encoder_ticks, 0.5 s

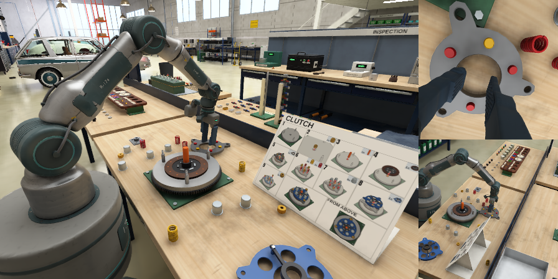R joints -32 46 85 6 51 2, 550 345 42, -8 5 -100, -43 90 8, 38. Torso joints 130. Base. Camera 273 -587 494, 28 86 -42, 95 -31 -1
1688,2575,3012,2120,2629,2069,38,130,0,0,2048

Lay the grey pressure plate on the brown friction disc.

1682,2597,3016,2125,2602,2070,38,130,0,0,2048
